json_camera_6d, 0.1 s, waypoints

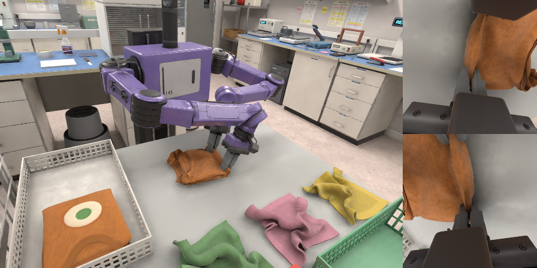R 87 118 822, -39 86 33, 82 17 54, 8. L 40 60 911, -26 96 10, -82 -17 -54, 8. Base. Camera 1319, 5 -86 -51
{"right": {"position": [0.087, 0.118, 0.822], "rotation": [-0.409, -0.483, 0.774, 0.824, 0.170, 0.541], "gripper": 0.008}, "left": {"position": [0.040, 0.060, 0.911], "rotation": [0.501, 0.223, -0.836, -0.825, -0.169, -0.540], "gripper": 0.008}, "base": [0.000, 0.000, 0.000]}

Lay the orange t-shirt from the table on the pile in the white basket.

{"right": {"position": [0.085, 0.117, 0.819], "rotation": [-0.406, -0.484, 0.775, 0.827, 0.167, 0.537], "gripper": 0.006}, "left": {"position": [0.038, 0.059, 0.909], "rotation": [0.502, 0.225, -0.835, -0.825, -0.165, -0.540], "gripper": 0.006}, "base": [0.000, 0.000, 0.001]}
